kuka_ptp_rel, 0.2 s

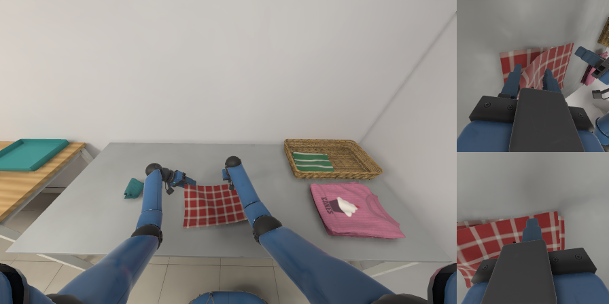R joints -20 37 61 -2 -80 9, 682 -8 862, 30 7 -95, 19 -98 -1, 0. L joints 15 31 65 42 -95 -10, 640 216 872, 17 -64 -75, -4 -76 65, 44. Torso joints 668. Base. Head 0 42. Camera 114 0 1601, 74 0 -67, 0 -100 0

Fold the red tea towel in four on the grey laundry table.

R: PTP_REL {A1 -1.78, A2 -1.15, A3 2.77, A4 0.70, A5 -1.01, A6 0.15}
L: PTP_REL {A1 -0.18, A2 0.57, A3 -1.86, A4 -0.08, A5 1.08, A6 -0.72}
